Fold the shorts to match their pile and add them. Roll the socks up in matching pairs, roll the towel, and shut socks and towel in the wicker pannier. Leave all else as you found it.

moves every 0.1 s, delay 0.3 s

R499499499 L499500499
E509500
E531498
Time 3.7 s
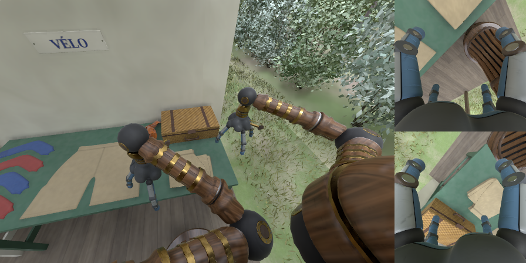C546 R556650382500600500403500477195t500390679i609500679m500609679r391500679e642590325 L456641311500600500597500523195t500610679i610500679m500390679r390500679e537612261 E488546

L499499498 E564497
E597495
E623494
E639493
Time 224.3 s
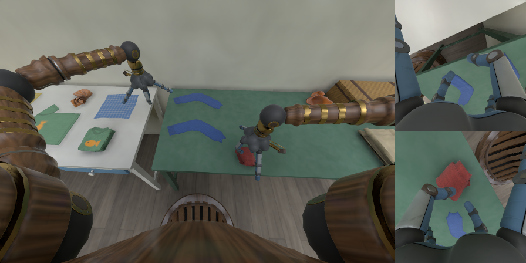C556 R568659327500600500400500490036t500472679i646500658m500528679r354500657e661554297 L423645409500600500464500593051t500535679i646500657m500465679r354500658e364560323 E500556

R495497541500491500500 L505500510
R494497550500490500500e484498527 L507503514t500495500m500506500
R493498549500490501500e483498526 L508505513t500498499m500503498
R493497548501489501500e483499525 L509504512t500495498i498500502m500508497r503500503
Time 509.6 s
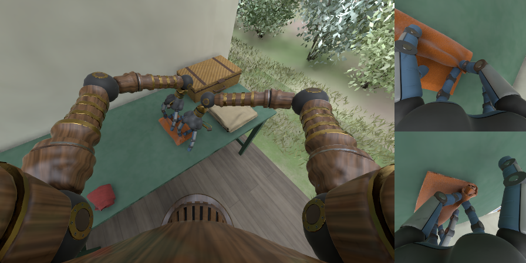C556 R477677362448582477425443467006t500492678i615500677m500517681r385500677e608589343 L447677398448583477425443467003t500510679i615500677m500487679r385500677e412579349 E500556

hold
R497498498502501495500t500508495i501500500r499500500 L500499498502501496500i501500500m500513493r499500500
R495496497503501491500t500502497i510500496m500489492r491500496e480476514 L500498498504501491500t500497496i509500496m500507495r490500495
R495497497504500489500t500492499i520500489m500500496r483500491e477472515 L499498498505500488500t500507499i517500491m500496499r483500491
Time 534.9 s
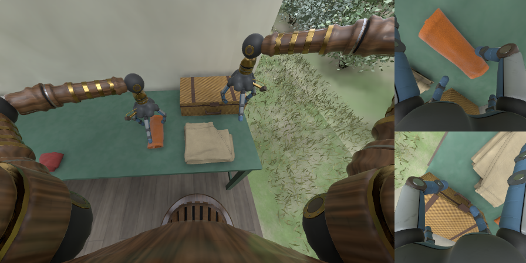C556 R554630390500600501400500498084t500448679i643500660m500552679r354500657e631530325 L431661374500600500401500485100t500559679i646500657m500440679r354500657e351569308 E500556

L496499498500501500500 B504489506
L496499498500501500500 B504490506
L497499499500501501500 B503490506
L496499499500501500500 B503490505
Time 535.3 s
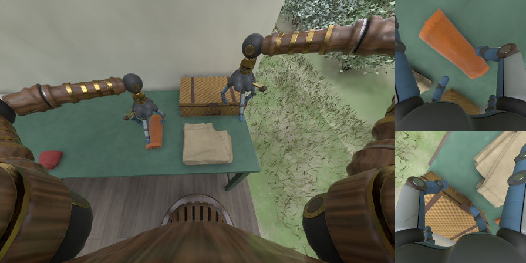C556 R554630390500600501400500498084t500448679i643500660m500552679r354500657e632530326 L429662373500600500401500487100t500559679i646500657m500440679r354500657e351569307 E500556

L497499499500501500500 B503491505
L497499499500501500500 B503492505
L497499499 B503491505
L497499499500501500500 B503491505
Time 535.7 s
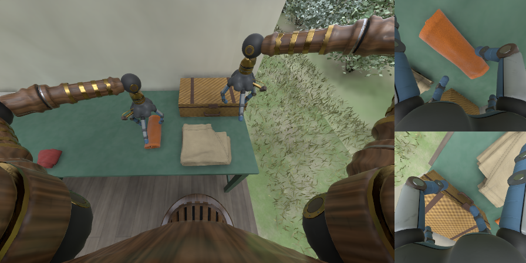C556 R554630390500600501400500498084t500448679i643500660m500552679r354500657e632530326 L427661373500600500401500488100t500559679i646500657m500440679r354500657e350569306 E500556

L498499499 B502492505
L498499498501501500500 B502493504
L497499498501501500500 B502493504
L497499499500501500500 B503493504
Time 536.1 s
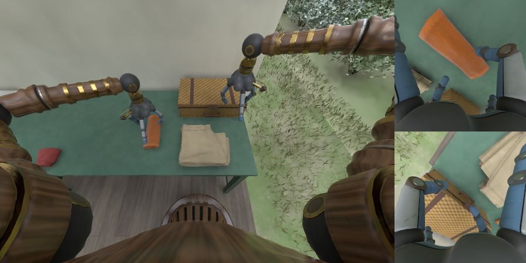C556 R554630390500600501400500498084t500448679i643500660m500552679r354500657e632530326 L426661373500600499401500490100t500559679i646500657m500440679r354500657e350569305 E500556

L497500500 B502494504
L498500499 B502494503
L498499498500501500500 B502494503
B502495503
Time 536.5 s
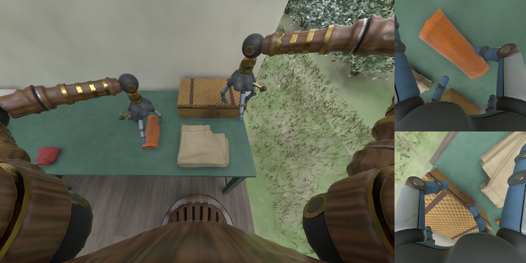C556 R554630390500600501400500498084t500448679i643500660m500552679r354500657e632530326 L425661373500600500400500491100t500559679i646500657m500440679r354500657e349569304 E500556

L499499499 B501496503
B501496503
L498499499 B501496502
L499499499500501500500 B502496502
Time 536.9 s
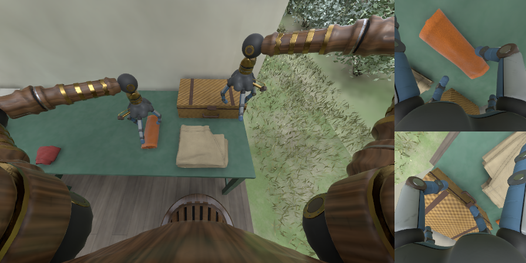C556 R554630390500600501400500498084t500448679i643500660m500552679r354500657e632530326 L424661373500600500400500492100t500559679i646500657m500440679r354500657e348569303 E500556

B501496502
L500500499 B501497502
L499499499 B501498501
B501498501
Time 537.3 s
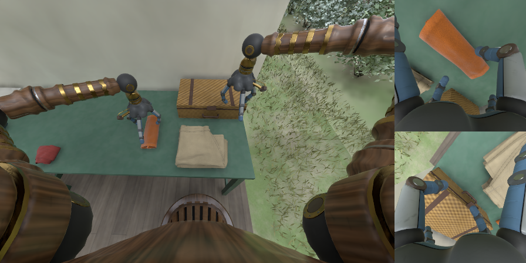C556 R554630390500600501400500498084t500448679i643500660m500552679r354500657e632530326 L423661373500600500400500493100t500559679i646500657m500440679r354500657e348569303 E500556

hold
hold
B500499500
hold
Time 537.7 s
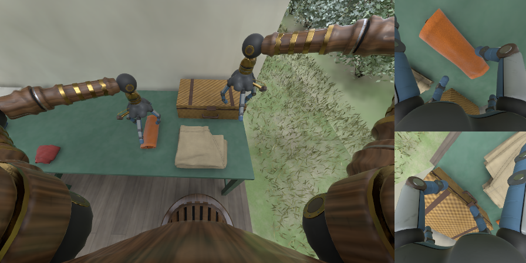C556 R554630390500600501400500498084t500448679i643500660m500552679r354500657e632530326 L423661373500600500400500493100t500559679i646500657m500440679r354500657e348569303 E500556

L500499499
hold
hold
hold
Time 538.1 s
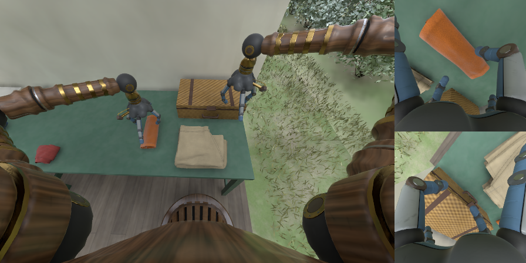C556 R554630390500600501400500498084t500448679i643500660m500552679r354500657e632530326 L422661373500600500400500493100t500559679i646500657m500440679r354500657e348569303 E500556

R482501499505501500500
R465503498510501500500e483496512
R460505498512501500500e481500515
R463508499513501500500e487515516
R467511500513501500500e487520517
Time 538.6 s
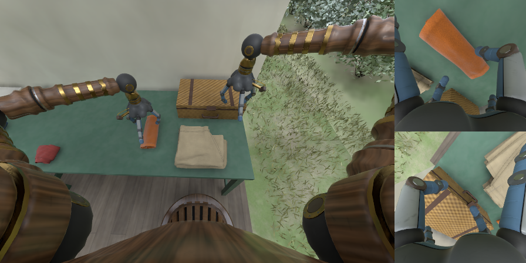C556 R551630390500600503400500499084t500448679i643500660m500552679r354500657e631530327 L422661373500600500400500493100t500559679i646500657m500440679r354500657e348569303 E500556

R471514501513502500500e483512516
R475515501512502500500
R477517501512501500500
R481522503511500500500
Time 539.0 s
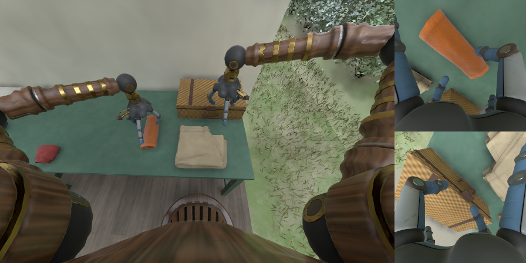C556 R537634391500598519400500500084t500448679i643500660m500552679r354500657e625533333 L422662373500600500400500493100t500559679i646500657m500440679r354500657e349569303 E500556

R485525504509500500500
R492517503
hold
hold
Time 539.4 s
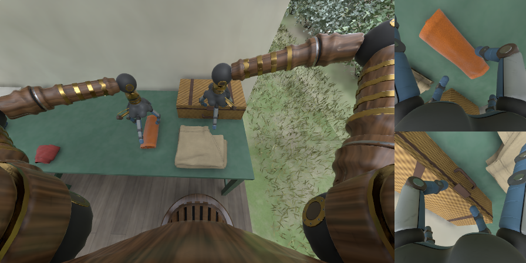C556 R525641392501593537400500503084t500448679i643500660m500552679r354500657e617537339 L422661373500600500400500493100t500559679i646500657m500440679r354500657e348569303 E500556

hold
hold
hold
R502500500
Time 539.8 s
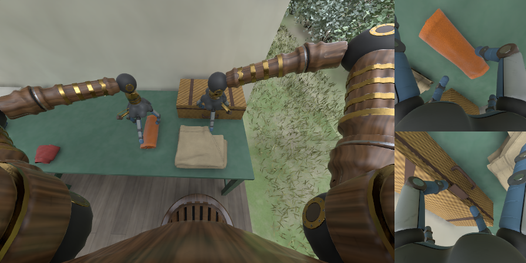C556 R522647394501591542400500503084t500448679i643500660m500552679r354500657e614541341 L422661373500600500400500493100t500559679i646500657m500440679r354500657e348569303 E500556

R502500500501500500500
hold
hold
R501500499t500502500i503500497m500497500
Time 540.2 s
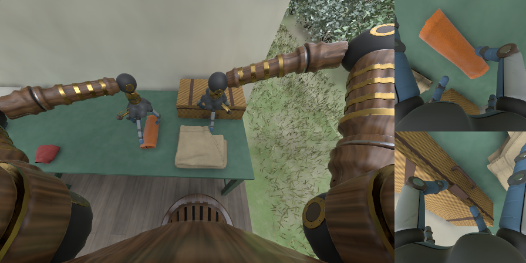C556 R522647394501591542400500503084t500448679i643500660m500552679r354500657e615541341 L422661373500600500400500493100t500559679i646500657m500440679r354500657e348569303 E500556

R501502500t500504500m500495500
R501504501t500504500
R501505501i503500498m500496499r501500501e498502502
R501505501t500508498i499500500m500488496r506500505
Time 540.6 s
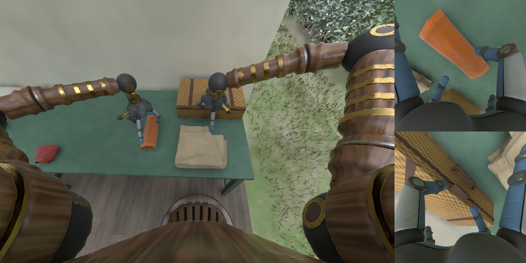C556 R522647394501590543400500503082t500449679i643500660m500550679r354500657e615541341 L422661373500600500400500493100t500559679i646500657m500440679r354500657e348569303 E500556

R501504501t500501500i503500497m500497500r500500501
R501504501m500502501r499500499
R501504501
R501505501
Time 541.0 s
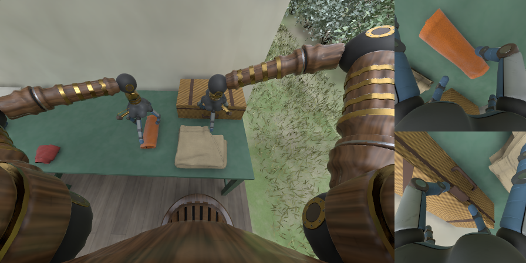C556 R522649395501591542400500503066t500456678i643500660m500542677r357500660e614542342 L422662373500600500400500493100t500559679i646500657m500440679r354500657e348569303 E500556

R500505501
R500504501
R501504501
R501505501
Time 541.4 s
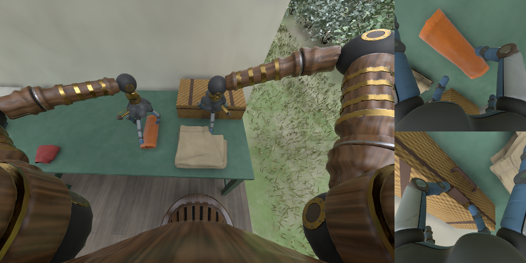C556 R522652396501591542400500503073t500454678i646500657m500546679r355500658e614544342 L422662373500600500400500493100t500559679i646500657m500440679r354500657e348569303 E500556

R501505501
R501504501
R501504501
R500503500
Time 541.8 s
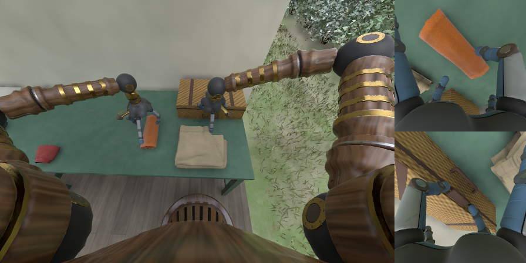C556 R522654397501591542400500503073t500453678i646500657m500546679r355500658e613546343 L422662373500600500400500493100t500559679i646500657m500440679r354500657e348569303 E500556

hold
hold
hold
hold
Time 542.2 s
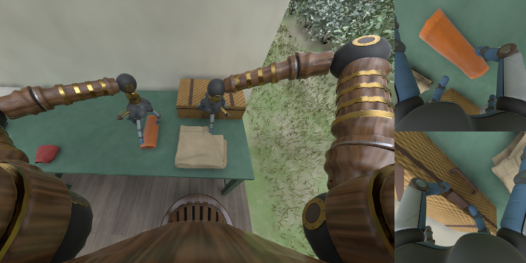C556 R522656397501591542400500503073t500453678i646500657m500546679r355500658e613548343 L422662373500600500400500493100t500559679i646500657m500440679r354500657e348569303 E500556

Rt500503500m500497500
Rt500509500m500491500
Rt500511500m500489500
Rt500501500m500498500
Rt500505497i497500503m500491496r503500503
Rt500513494i493500506m500481491r507500505
Rt500523490m500468484r508500506
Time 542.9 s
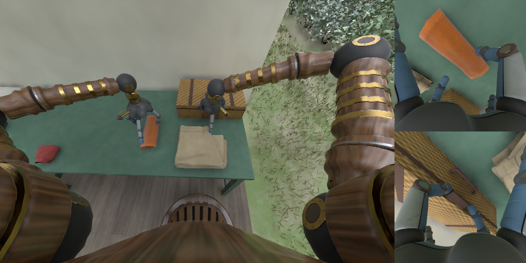C556 R522656397501591542400500503059t500461679i646500657m500539679r355500658e613548343 L422662373500600500400500493100t500559679i646500657m500440679r354500657e348569303 E500556

R501499499i492500506m500470486r508500506
Ri492500506r508500506
Ri492500506r508500505
Ri492500505r508500505
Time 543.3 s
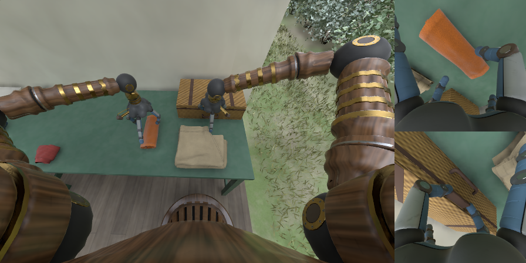C556 R522656397501591542400500503054t500462678i641500662m500536677r361500663e613548343 L422662373500600500400500493100t500559679i646500657m500440679r354500657e348569303 E500556

Ri492500505r508500505
Ri492500505r508500504
Ri492500505r508500504
Ri492500504r507500504
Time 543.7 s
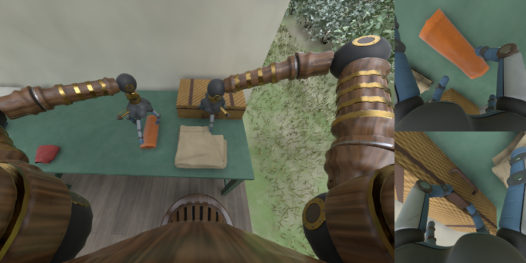C556 R522656397501591542400500503054t500463678i632500669m500536677r370500669e613548343 L422662373500600500400500493100t500559679i646500657m500440679r354500657e348569303 E500556

hold
Rr504500503
Ri496500501r504500502
hold
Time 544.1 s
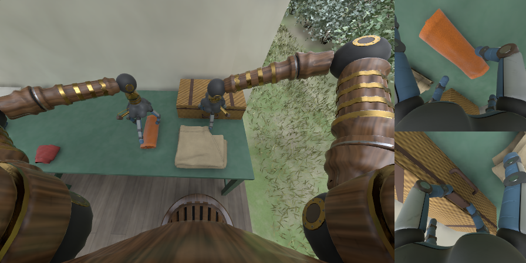C556 R522656397501591542400500503054t500463678i622500675m500536678r379500674e613548343 L422662373500600500400500493100t500559679i646500657m500440679r354500657e348569303 E500556

hold
Ri508500495r494500496
Ri510500495r492500495
Ri511500494r491500495
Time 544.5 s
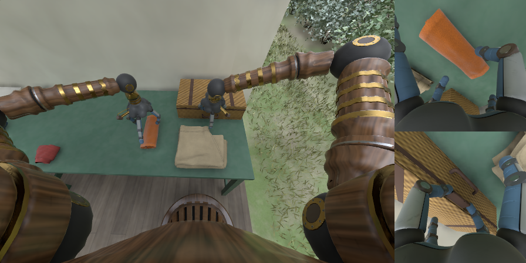C556 R522656397501591542400500503054t500463678i616500677m500536678r384500677e613548343 L422662373500600500400500493100t500559679i646500657m500440679r354500657e348569303 E500556

Ri510500494r490500494
Ri508500494r490500494
Ri508500494r492500494
Ri508500494r492500494
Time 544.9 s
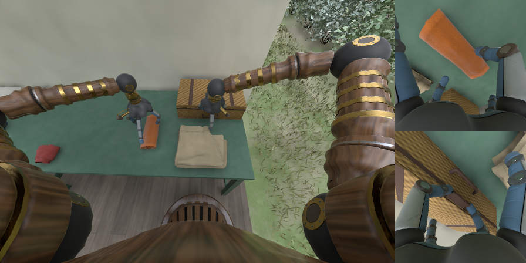C556 R522656397501591542400500503054t500463678i626500671m500536678r376500672e613548343 L422662373500600500400500493100t500559679i646500657m500440679r354500657e348569303 E500556

Ri508500494r492500494
hold
hold
R501497498
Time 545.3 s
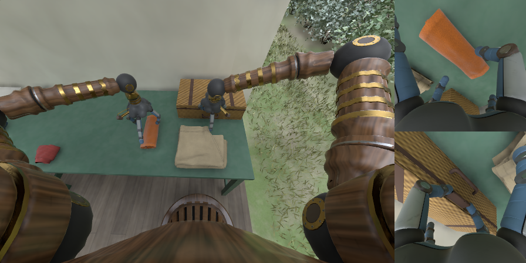C556 R522656397501591542400500503054t500463678i635500664m500536678r366500665e613548343 L422662373500600500400500493100t500559679i646500657m500440679r354500657e348569303 E500556

R501495498500499501500
R500493499501499501500
R500492499502500500500
R500491499502500500500
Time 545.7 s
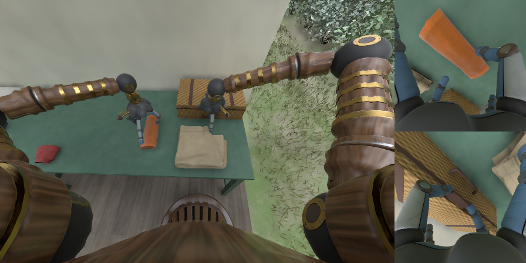C556 R522655397501591543400500503054t500463678i639500661m500536678r361500662e613548343 L422662373500600500400500493100t500559679i646500657m500440679r354500657e348569303 E500556

R501489499502500500500e499493499
R501487500503500500500e499491499
R501485500504500500500
R501483501505500500500
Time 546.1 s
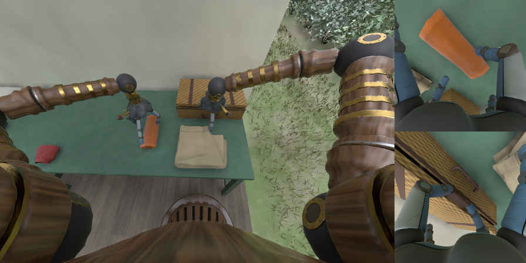C556 R522653398501590544400500502054t500463678i639500661m500536678r361500662e614546343 L422661373500600500400500493100t500559679i646500657m500440679r354500657e348569303 E500556

R501482501505500500500
R501481502505500500500
R501482503504500500500
R501482503504500500500e498490498
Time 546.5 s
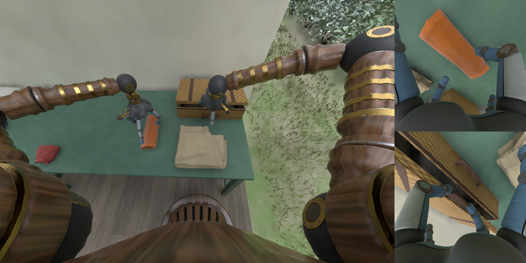C556 R522646398501587550400500503054t500463678i639500661m501536678r361500662e614542342 L422662373500600500400500493100t500559679i646500657m500440679r354500657e348569303 E500556

R501482503505500500500e498489498
R501482504505500500500
R501482505505500499500
R501483505505500499500
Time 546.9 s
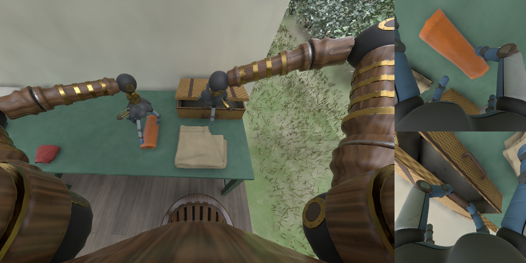C556 R522639400501584554400499503054t500463678i639500661m501536678r361500662e615538340 L422662373500600500400500493100t500559679i646500657m500440679r354500657e348569303 E500556

R501483505505500500500
R501483506505500500500
R501483507505500500500
R502484507505500500500e499493498
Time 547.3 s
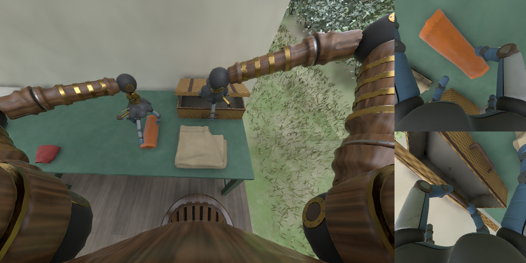C556 R522632402502580560400500503054t500463678i639500661m501536678r361500662e615534339 L422662373500600500400500493100t500559679i646500657m500440679r354500657e348569303 E500556

R502484507505500500500
R502484508505500499500
R502486508505500499500e504505500
R501491505e505509501
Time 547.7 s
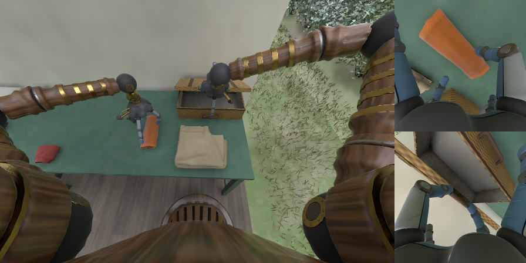C556 R522624406501575566400499503054t500463678i639500661m502536678r361500662e615530338 L422662373500600500400500493100t500559679i646500657m500440679r354500657e348569303 E500556

Re501506502
R501499500501500500500
hold
hold
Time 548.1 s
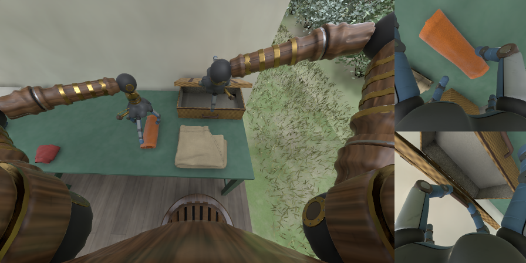C556 R522619409502572569400500503054t500463678i639500661m502536678r361500662e616530337 L422661373500600500400500493100t500559679i646500657m500440679r354500657e348569303 E500556

R502497502502500500500
R502494505504500500500
R502490507505500499500
R502487510505500499500
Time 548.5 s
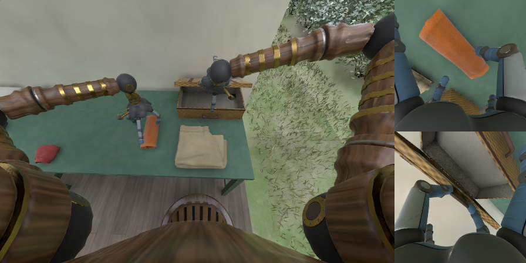C556 R522618409501571570400500503054t500463678i639500661m502536678r361500662e616531337 L422662373500600500400500493100t500559679i646500657m500440679r354500657e348569303 E500556

R502485512505500500500
R502483514506500500500
R502483516507500500500e502506501
R503483516507500499500e503515503
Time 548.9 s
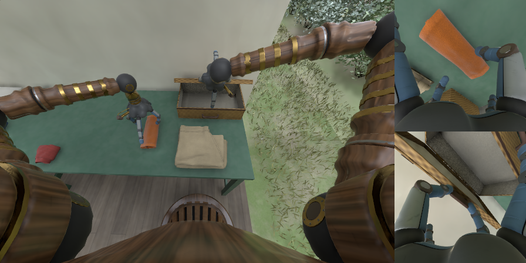C556 R523613413502567575400500502054t500463678i639500661m502536678r361500662e616530337 L422662373500600500400500493100t500559679i646500657m500440679r354500657e348569303 E500556

R503484516506500499500e503513503
R503484517506500500500e500506502
R503485518507500500500e497502502
R503486518507500500500
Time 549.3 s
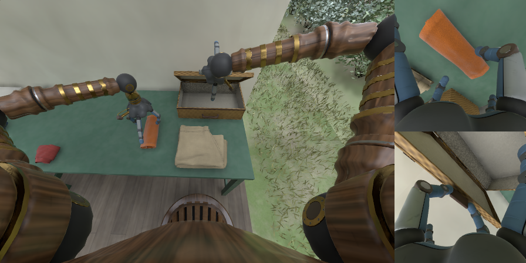C556 R523606420502560580400500502053t500463678i639500661m501536678r361500662e618531337 L422661373500600500400500493100t500559679i646500657m500440679r354500657e349569303 E500556

R503486519507500500500
R503487519507500500500
R503488519507500499500
R503489520507501499500e493502505
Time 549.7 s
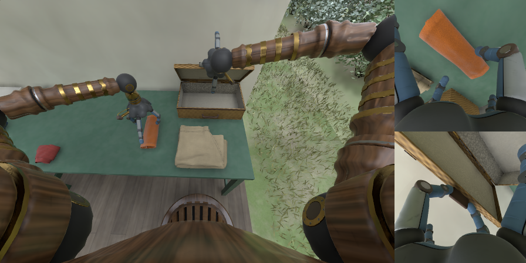C556 R523599428501552585400500502053t500463678i639500661m501536678r361500662e618532337 L423661373500600500400500493100t500559679i646500657m500440679r354500657e349569303 E500556

R503490520506501500500
R503490521506500500500
R504491521507500500500
R504492522507500500500
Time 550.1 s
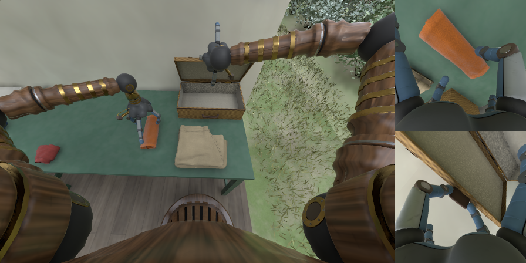C556 R523593437502544590400500502053t500463678i639500661m501536678r361500662e616533338 L423661373500600500400500493100t500559679i646500657m500440679r354500657e348569303 E500556

R503493522507500500500e493507506
R503494521507501500500
R503494522506501500500
R504495522506500500500
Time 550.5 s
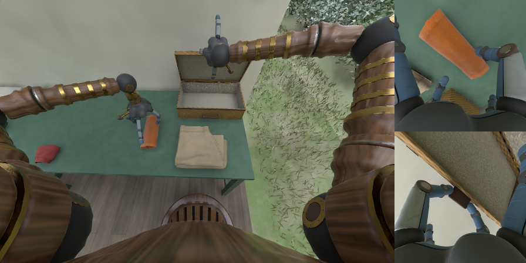C556 R523589447501536593400500502053t500463678i639500661m501536678r361500662e615535340 L423662373500600500400500493100t500559679i646500657m500440679r354500657e349569303 E500556

R504496520506500500500
R503498517505500500500
R503498514504500500500e492508506
R503499511504500499500e493506505
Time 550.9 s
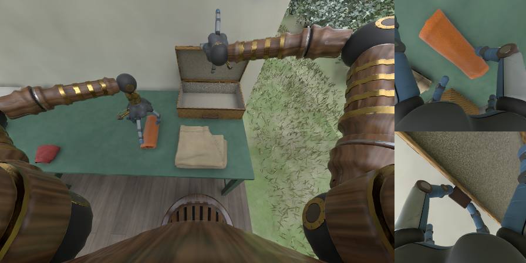C556 R524586456502527596400500502053t500464677i639500661m501537678r361500662e612538342 L423662373500600500400500493100t500559679i646500657m500440679r354500657e349569303 E500556

R503500506
R503500501501501500500
hold
hold
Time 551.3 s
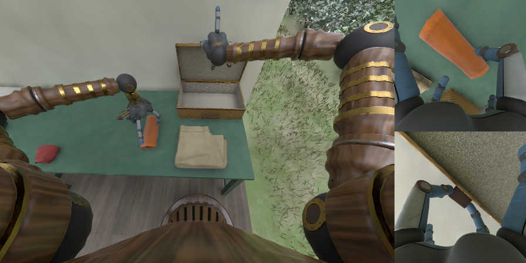C556 R524586462502522598400500501053t500464677i639500661m501537678r361500662e610541343 L423662373500600500400500493100t500559679i646500657m500440679r354500657e349569303 E500556

hold
R504500501
R505500503501501500500
R505500504
R504500505501501500500
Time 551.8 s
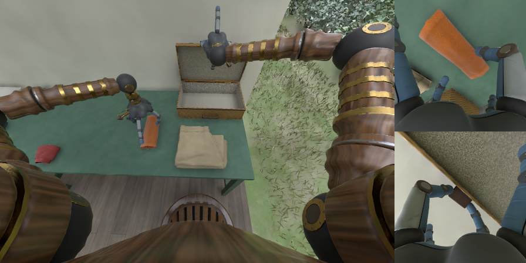C556 R524586463502521598400500502053t500464677i639500661m501537678r361500662e610541344 L423662373500600500400500493100t500559679i646500657m500440679r354500657e349569303 E500556

R503500505502501500500
R503501505
R504501504
R504500504502500500500
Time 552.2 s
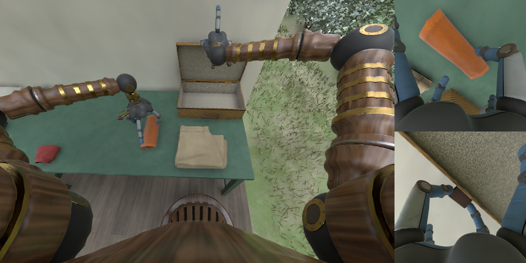C556 R524585465502520598400500502053t500464677i639500661m501537678r361500662e609542344 L423662373500600500400500493100t500559679i646500657m500440679r354500657e349569303 E500556

R504500505
R504501505502501501500
R504501505
R504501505501501500500
